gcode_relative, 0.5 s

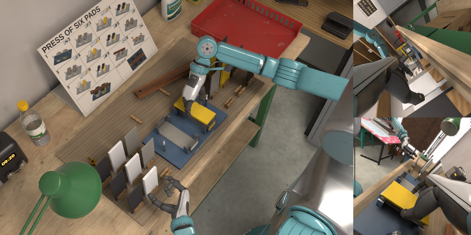R 552 -56 986, -14 2 -99, 1 100 2, 33, tips 15 14 125, 15 79 125, 6 45 63. L 461 245 984, 99 0 -16, 0 100 0, 39, tips 15 -10 124, 15 -84 125, 6 -43 74. Base. Camera 114 597 2107, 35 -43 -83, -79 -62 0

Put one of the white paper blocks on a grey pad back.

T1 G91 G1 X0.0 Y0.2 Z-1.5 A-0.2 B-0.1 C-0.5 S17.8
T2 G91 G1 X1.8 Y0.1 Z-1.4 A0.1 B-0.5 C-0.5 S39.2
